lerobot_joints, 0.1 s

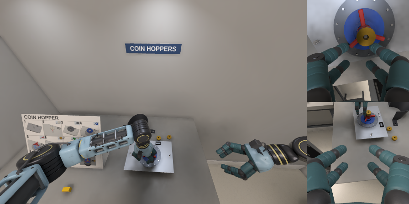R joints -46 41 52 130 112 -89 20, 286 -303 227, 20 76 -62, 97 -26 0, 38, tips 19 -27 131, 19 27 131, -19 27 131, -19 -27 131. L joints 61 20 -81 102 62 -93 145, 392 5 100, 1 -1 -100, -41 -91 0, 35, tips 19 28 132, 19 -23 131, -19 -24 131, -19 23 131. Torso joints 813. Base. Camera 138 -13 665, 77 -8 -63, -11 -99 0
{"right_j1.pos": -46.4, "right_j2.pos": 41.3, "right_j3.pos": 51.9, "right_j4.pos": 130.1, "right_j5.pos": 111.7, "right_j6.pos": -89.4, "right_j7.pos": 20.3, "right_grip.pos": 34, "right_thumb_x.pos": 18.6, "right_thumb_y.pos": -26.9, "right_thumb_z.pos": 130.7, "right_index_x.pos": 18.6, "right_index_y.pos": 26.9, "right_index_z.pos": 131.1, "right_middle_x.pos": -18.6, "right_middle_y.pos": 26.9, "right_middle_z.pos": 130.8, "right_ring_x.pos": -18.6, "right_ring_y.pos": -27.4, "right_ring_z.pos": 130.6, "left_j1.pos": 60.5, "left_j2.pos": 20.0, "left_j3.pos": -81.0, "left_j4.pos": 102.1, "left_j5.pos": 62.1, "left_j6.pos": -93.1, "left_j7.pos": 144.8, "left_grip.pos": 31, "left_thumb_x.pos": 18.9, "left_thumb_y.pos": 27.6, "left_thumb_z.pos": 131.7, "left_index_x.pos": 18.6, "left_index_y.pos": -23.5, "left_index_z.pos": 131.2, "left_middle_x.pos": -18.6, "left_middle_y.pos": -23.9, "left_middle_z.pos": 131.0, "left_ring_x.pos": -18.6, "left_ring_y.pos": 23.5, "left_ring_z.pos": 130.5, "t1.pos": 813.1, "forward.pos": 0.0, "left.pos": 0.0, "turn_left.pos": 0.0}

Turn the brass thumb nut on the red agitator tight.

{"right_j1.pos": -46.3, "right_j2.pos": 41.6, "right_j3.pos": 51.7, "right_j4.pos": 129.6, "right_j5.pos": 111.7, "right_j6.pos": -89.4, "right_j7.pos": 20.1, "right_grip.pos": 34, "right_thumb_x.pos": 18.6, "right_thumb_y.pos": -26.4, "right_thumb_z.pos": 131.0, "right_index_x.pos": 18.6, "right_index_y.pos": 27.3, "right_index_z.pos": 131.1, "right_middle_x.pos": -18.6, "right_middle_y.pos": 27.6, "right_middle_z.pos": 130.6, "right_ring_x.pos": -18.6, "right_ring_y.pos": -27.7, "right_ring_z.pos": 130.5, "left_j1.pos": 60.5, "left_j2.pos": 14.1, "left_j3.pos": -81.5, "left_j4.pos": 97.9, "left_j5.pos": 61.5, "left_j6.pos": -94.0, "left_j7.pos": 146.3, "left_grip.pos": 28, "left_thumb_x.pos": 18.5, "left_thumb_y.pos": 23.6, "left_thumb_z.pos": 131.2, "left_index_x.pos": 18.6, "left_index_y.pos": -24.5, "left_index_z.pos": 131.2, "left_middle_x.pos": -18.6, "left_middle_y.pos": -23.5, "left_middle_z.pos": 131.0, "left_ring_x.pos": -18.6, "left_ring_y.pos": 23.8, "left_ring_z.pos": 130.6, "t1.pos": 813.1, "forward.pos": 0.0, "left.pos": 0.0, "turn_left.pos": 0.0}
